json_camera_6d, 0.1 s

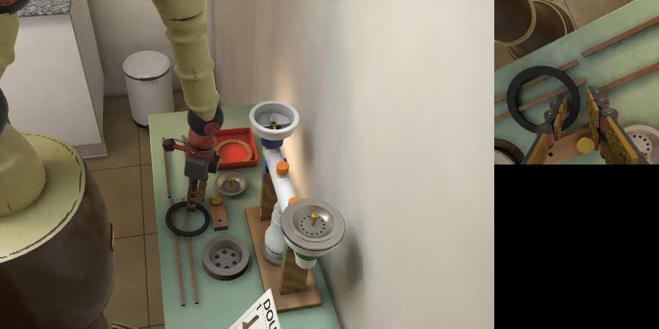R -140 93 1291, -17 71 68, 20 -65 73, 30. Camera 1011, 2 -70 -71
{"arm": {"position": [-0.140, 0.093, 1.291], "rotation": [-0.965, -0.259, 0.032, 0.199, -0.650, 0.734], "gripper": 0.030}}

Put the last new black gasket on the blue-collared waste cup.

{"arm": {"position": [-0.140, 0.095, 1.292], "rotation": [-0.967, -0.254, 0.037, 0.199, -0.651, 0.733], "gripper": 0.000}}
